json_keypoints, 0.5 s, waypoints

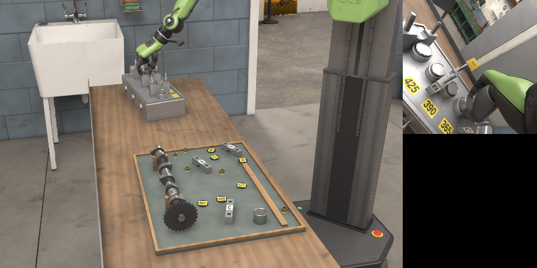R 365 -723 972, -10 -32 -94, 91 -41 4, 16, tips 15 25 124, 16 67 126, 7 45 62, -10 43 56. Base. Camera 1765 505 1562, -75 -51 -43, -56 83 -1
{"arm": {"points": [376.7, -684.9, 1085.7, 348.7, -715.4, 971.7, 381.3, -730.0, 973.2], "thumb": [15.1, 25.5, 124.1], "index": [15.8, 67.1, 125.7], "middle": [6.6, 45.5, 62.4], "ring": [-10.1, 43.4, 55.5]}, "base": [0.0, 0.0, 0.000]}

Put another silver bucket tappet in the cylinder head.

{"arm": {"points": [376.9, -684.2, 1076.7, 355.4, -717.7, 963.0, 375.0, -726.5, 963.9], "thumb": [16.4, 42.7, 119.5], "index": [17.6, 51.9, 121.5], "middle": [6.6, 45.5, 62.3], "ring": [-10.1, 43.5, 55.4]}, "base": [-0.3, 0.0, 0.000]}
